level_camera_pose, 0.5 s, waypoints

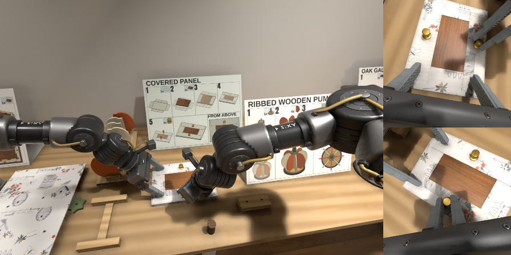R -21 526 335, -39 87 32, 63 0 77, 15. L -111 535 381, 58 81 7, 12 0 -99, 100. Base. Camera 561, 0 62 79, 100 0 0
R495632334461587532563500577015 L472634345558581507512500401100 B500500500

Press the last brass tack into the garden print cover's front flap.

R495634334461586532564500577000 L472635345557582507512500401100
